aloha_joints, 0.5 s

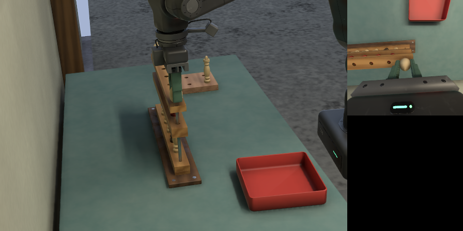R joints -25 35 67 0 79 18, 586 168 213, 0 0 -100, -12 99 0, 28. Torso joints 396. Base. Camera 620 1335 736, -2 -90 -44, -100 5 -6
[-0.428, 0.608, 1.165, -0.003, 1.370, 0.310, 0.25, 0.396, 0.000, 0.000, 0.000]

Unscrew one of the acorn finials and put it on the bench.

[-0.428, 0.609, 1.166, -0.003, 1.366, -0.875, 0.14, 0.396, 0.000, 0.000, 0.000]
